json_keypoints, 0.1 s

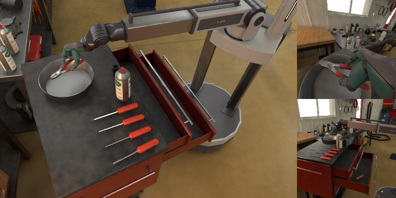R 799 -560 1096, 51 -5 -86, -8 -100 1, 20, tips 17 20 122, 15 76 123, 7 33 70, -8 28 64, -17 31 56. Camera 1279 128 1902, -53 -28 -80, -54 84 6
{"arm": {"points": [737.7, -554.3, 1198.7, 800.4, -540.4, 1095.4, 797.2, -580.0, 1095.8], "thumb": [16.6, 19.7, 121.6], "index": [14.8, 76.2, 122.9], "middle": [7.0, 32.7, 70.0], "ring": [-7.8, 28.4, 64.3], "little": [-17.0, 31.1, 56.5]}}

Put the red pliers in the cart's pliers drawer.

{"arm": {"points": [725.6, -543.4, 1205.7, 785.8, -540.3, 1101.2, 785.5, -565.0, 1103.2], "thumb": [20.6, 61.4, 102.7], "index": [22.1, 28.9, 105.8], "middle": [6.9, 32.3, 70.7], "ring": [-8.0, 28.5, 63.7], "little": [-16.5, 30.4, 57.8]}}
